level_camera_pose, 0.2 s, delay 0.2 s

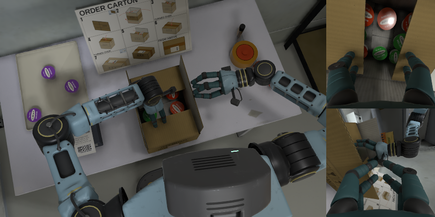R 112 983 331, -96 25 -15, -27 -95 15, 10, tips 19 -13 131, 19 13 131, -19 13 131, -19 -13 131. L -39 1117 299, 1 100 0, 43 0 -90, 109, tips 18 62 132, 19 -63 131, -19 -62 132, -19 63 132. Base. Camera 1250, 0 97 26, 100 0 0
R528746333404525485473405515010t500500500i500500500m500500500r500500500 L490779325501600500543500410109t500500500i500500500m500500500r500500500 B500500500

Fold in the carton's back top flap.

R523750322403503474497400499011t500499500 L490780324501600500543500410087t500492502i500516504m500515503r500485503
